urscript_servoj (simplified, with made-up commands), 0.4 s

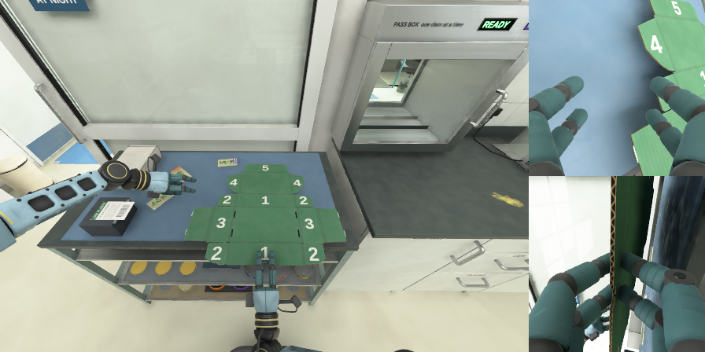R joints 5 14 -82 83 -98 -84 -70, 368 -3 959, 98 1 22, 22 -4 -97, 0, tips 19 -4 131, 19 9 130, -19 7 130, -19 -6 131. L joints 70 62 -90 78 124 -38 75, 599 286 1006, 45 -55 -70, -27 -83 48, 61, tips 18 39 131, 19 -38 131, -19 -38 131, -19 38 131. Torso joints 824. Base. Head 0 45. Camera 134 2 1527, 71 0 -71, 0 -100 0
right: servoj([0.0907, 0.2498, -1.4324, 1.4509, -1.7162, -1.4711, -1.2214])
right: rq_move(255)
right: set_thumb([0.019, -0.004, 0.131])
right: set_index([0.019, 0.009, 0.130])
right: set_middle([-0.019, 0.007, 0.130])
right: set_ring([-0.019, -0.006, 0.131])
left: servoj([1.2276, 1.0824, -1.5638, 1.3679, 2.1565, -0.6638, 1.3018])
left: rq_move(116)
left: set_thumb([0.018, 0.039, 0.131])
left: set_index([0.019, -0.038, 0.131])
left: set_middle([-0.019, -0.038, 0.131])
left: set_ring([-0.019, 0.038, 0.131])
set_torso([0.824])
set_base([0.000, 0.000, 0.0000])
set_head([-0.0004, 0.7844])

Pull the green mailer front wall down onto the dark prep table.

right: servoj([0.0831, 0.1116, -1.4391, 1.0832, -1.7177, -1.4985, -0.9983])
right: set_thumb([0.019, 0.019, 0.116])
right: set_index([0.019, -0.024, 0.108])
right: set_middle([-0.019, -0.026, 0.106])
right: set_ring([-0.019, 0.028, 0.105])
left: servoj([1.0806, 0.7879, -1.4483, 1.0002, 2.4885, -0.6178, 1.5778])
left: rq_move(112)
left: set_index([0.019, -0.039, 0.131])
left: set_middle([-0.019, -0.039, 0.131])
left: set_ring([-0.019, 0.039, 0.131])
set_head([0.0000, 0.7827])
